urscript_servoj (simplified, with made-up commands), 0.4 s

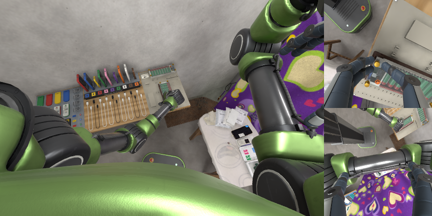R joints -3 76 130 -2 114 2, 271 -207 1622, 0 0 -100, 100 0 0, 126, tips 0 -75 146, 12 74 147, -12 74 147. L joints -30 13 68 -40 -74 -96, 525 39 902, -1 0 -100, 71 70 0, 15, tips 0 16 145, 12 -16 147, -12 -15 146. Torso joints 832. Base. Head 10 66. Camera 94 9 1814, 40 7 -91, 17 -99 0
right: servoj([-0.0558, 1.3317, 2.2621, -0.0393, 1.9921, 0.0268])
right: rq_move(0)
right: set_thumb([0.000, -0.075, 0.146])
right: set_index([0.012, 0.074, 0.147])
right: set_middle([-0.012, 0.074, 0.147])
left: servoj([-0.5310, 0.2345, 1.1788, -0.7016, -1.2853, -1.6724])
left: rq_move(225)
left: set_thumb([0.000, 0.016, 0.145])
left: set_index([0.012, -0.016, 0.147])
left: set_middle([-0.012, -0.015, 0.146])
set_torso([0.832])
set_base([0.000, 0.000, 0.0000])
set_head([0.1696, 1.1490])

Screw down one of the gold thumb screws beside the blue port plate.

left: servoj([-0.5268, 0.2262, 1.1877, -0.7016, -1.2685, -1.6756])
left: rq_move(246)
left: set_thumb([0.000, 0.011, 0.145])
left: set_index([0.012, -0.011, 0.147])
left: set_middle([-0.012, -0.011, 0.146])
set_base([0.000, 0.000, -0.0005])
set_head([0.1679, 1.1474])
